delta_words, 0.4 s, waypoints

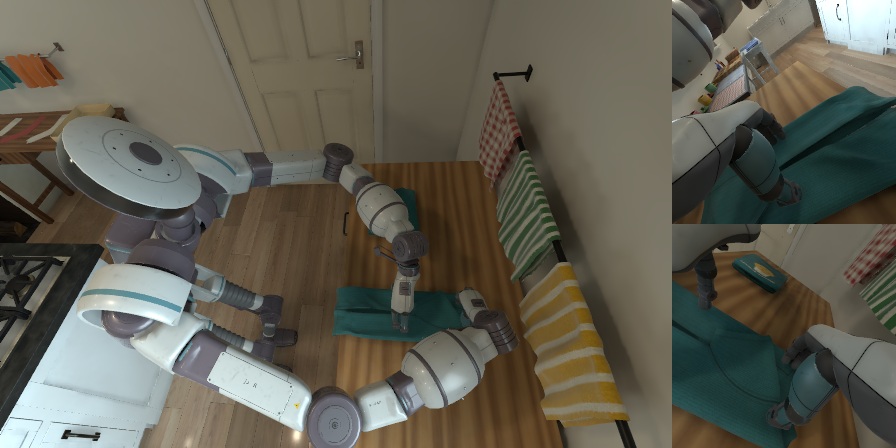R 288 1067 371, -1 100 1, 12 0 99, 82, tips 21 7 153, 30 109 155, 5 110 154. L 87 1063 398, 0 100 1, 13 -1 99, 84, tips 22 -6 153, 30 -110 155, 6 -110 155. Base. Camera 1886, -10 81 58, 99 12 0

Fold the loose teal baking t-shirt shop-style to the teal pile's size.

R right 1 down 14 cw 1 open 1t500499500i500501500m500501500 L right 2 down 18 tipaway 0 close 1t500500500i500500500m500501500 B501500500
